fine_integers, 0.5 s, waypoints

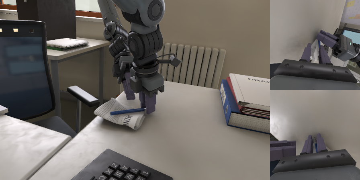R 557 1 24, 9 28 -96, 69 -71 -14, 18. L 497 47 43, 40 -75 -53, 25 -47 85, 28. Base. Camera 599 -557 291, -14 92 -36, 98 18 7
55733,141,2412,-26986,-10704,-2784,1813,49740,4666,4321,20795,5177,2836,2803,0,0,0

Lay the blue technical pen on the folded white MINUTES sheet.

55771,257,2796,-26985,-10700,-2785,3908,49738,4664,4320,20795,5177,2836,2803,-8,8,2
